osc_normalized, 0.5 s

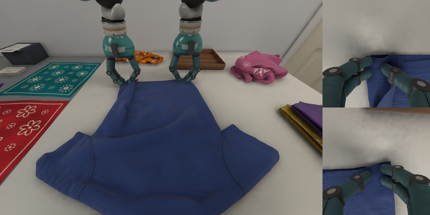R 576 -84 819, 0 -3 -100, 10 -100 3, 15, tips 0 -17 146, 12 15 147, -12 15 146. L 552 129 820, 1 4 -100, -1 -100 -4, 14, tips 0 16 145, 12 -14 146, -12 -15 147. Base. Head 0 45. Camera 188 0 1047, 71 0 -71, 0 -100 0

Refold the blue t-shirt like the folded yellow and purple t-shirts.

[0.027, -0.130, 0.002, -0.004, 0.000, 0.003, 0.77, 0.000, 0.000, 0.000, 0.000, 0.000, 0.000, 0.000, 0.000, 0.000, 0.080, 0.073, 0.002, 0.000, 0.000, 0.000, 0.77, 0.000, 0.000, 0.000, 0.000, 0.000, 0.000, 0.000, 0.000, 0.000, 0.000, 0.000, 0.000, 0.000, 0.000]
